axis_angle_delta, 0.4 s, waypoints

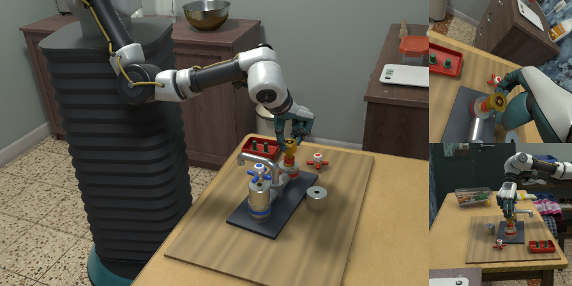R 522 -301 129, 0 -1 -100, 63 78 0, 30, tips 15 24 124, 24 69 125, 7 69 125, -10 43 56, -22 42 51. Base. Camera 512 -1253 682, -16 85 -50, 99 15 -7

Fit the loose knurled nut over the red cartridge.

position: 0.0 0.0 -0.3; rotation: 0.00 0.01 1.00 2.0; gripper: 1.5; thumb: 0.1 1.5 -0.3; index: 0.0 -0.7 -0.2; middle: 0.0 -0.7 -0.2; ring: 0.0 0.0 0.1; little: 0.0 0.0 0.0
base: 0.0 0.0 0.0
